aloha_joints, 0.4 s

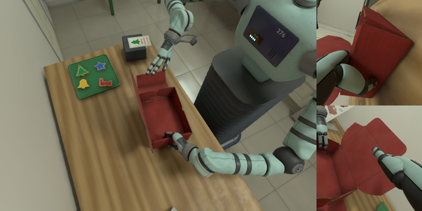R joints 33 61 -35 138 51 -72 67, 427 -141 175, 30 17 -94, 82 46 34, 25, tips 47 87 62, 23 121 81, 4 129 86. L joints 29 31 -23 88 99 -69 -62, 510 117 29, 40 -25 -88, 7 97 -25, 4, tips 13 -36 102, 18 -51 104, 4 -55 104. Torso joints 294. Base. Camera 680 285 759, -25 -41 -87, -89 44 5
[0.512, 0.547, -0.402, 1.534, 1.732, -1.206, -1.091, 0.05, 0.013, -0.036, 0.102, 0.018, -0.051, 0.104, 0.004, -0.055, 0.104, 0.574, 1.060, -0.619, 2.410, 0.886, -1.258, 1.164, 0.31, 0.047, 0.087, 0.062, 0.023, 0.121, 0.081, 0.004, 0.129, 0.086, 0.294, 0.000, 0.000, 0.000]

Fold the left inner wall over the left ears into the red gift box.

[0.509, 0.542, -0.402, 1.526, 1.731, -1.202, -1.102, 0.00, 0.016, -0.055, 0.093, 0.017, -0.037, 0.098, 0.004, -0.046, 0.101, 0.573, 1.060, -0.619, 2.409, 0.885, -1.258, 1.163, 0.31, 0.047, 0.087, 0.062, 0.023, 0.122, 0.080, 0.004, 0.128, 0.086, 0.294, 0.000, 0.000, 0.000]
